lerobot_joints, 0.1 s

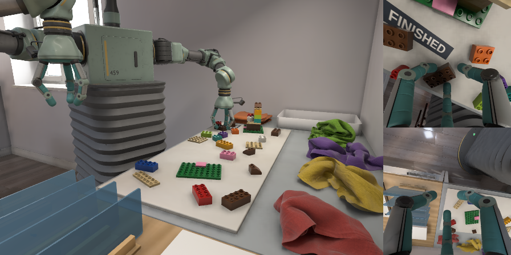R joints 91 63 -70 132 -124 133 112, 349 -287 239, 0 0 -100, 0 100 0, 47, tips 0 -31 146, 27 16 147, -27 16 147. L joints 96 99 -121 134 -134 86 7, 235 444 33, 0 0 -100, 100 -9 0, 47, tips 0 32 146, 27 -16 147, -27 -16 147. Torso joints 358. Base. Camera 1009 -462 317, -72 65 -24, 67 74 0
{"right_j1.pos": 91.0, "right_j2.pos": 62.9, "right_j3.pos": -69.8, "right_j4.pos": 131.6, "right_j5.pos": -124.5, "right_j6.pos": 133.2, "right_j7.pos": 111.6, "right_grip.pos": 33, "right_thumb_x.pos": 0.0, "right_thumb_y.pos": -31.5, "right_thumb_z.pos": 146.5, "right_index_x.pos": 27.2, "right_index_y.pos": 15.8, "right_index_z.pos": 146.7, "right_middle_x.pos": -27.2, "right_middle_y.pos": 15.8, "right_middle_z.pos": 146.7, "left_j1.pos": 95.7, "left_j2.pos": 99.4, "left_j3.pos": -121.1, "left_j4.pos": 133.7, "left_j5.pos": -133.9, "left_j6.pos": 86.0, "left_j7.pos": 7.0, "left_grip.pos": 33, "left_thumb_x.pos": 0.0, "left_thumb_y.pos": 31.7, "left_thumb_z.pos": 146.5, "left_index_x.pos": 26.9, "left_index_y.pos": -15.6, "left_index_z.pos": 146.8, "left_middle_x.pos": -27.0, "left_middle_y.pos": -15.6, "left_middle_z.pos": 146.7, "t1.pos": 357.6, "forward.pos": 0.0, "left.pos": 0.0, "turn_left.pos": 0.0}

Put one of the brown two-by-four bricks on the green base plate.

{"right_j1.pos": 91.0, "right_j2.pos": 62.9, "right_j3.pos": -69.8, "right_j4.pos": 131.6, "right_j5.pos": -124.4, "right_j6.pos": 133.2, "right_j7.pos": 111.6, "right_grip.pos": 33, "right_thumb_x.pos": 0.0, "right_thumb_y.pos": -31.5, "right_thumb_z.pos": 147.1, "right_index_x.pos": 26.9, "right_index_y.pos": 16.2, "right_index_z.pos": 146.8, "right_middle_x.pos": -26.9, "right_middle_y.pos": 16.2, "right_middle_z.pos": 146.8, "left_j1.pos": 95.7, "left_j2.pos": 99.4, "left_j3.pos": -121.1, "left_j4.pos": 133.7, "left_j5.pos": -133.9, "left_j6.pos": 86.0, "left_j7.pos": 7.1, "left_grip.pos": 28, "left_thumb_x.pos": 0.0, "left_thumb_y.pos": 23.6, "left_thumb_z.pos": 146.5, "left_index_x.pos": 21.9, "left_index_y.pos": -12.6, "left_index_z.pos": 146.8, "left_middle_x.pos": -23.0, "left_middle_y.pos": -12.6, "left_middle_z.pos": 146.7, "t1.pos": 357.6, "forward.pos": -0.1, "left.pos": -0.1, "turn_left.pos": 0.0}
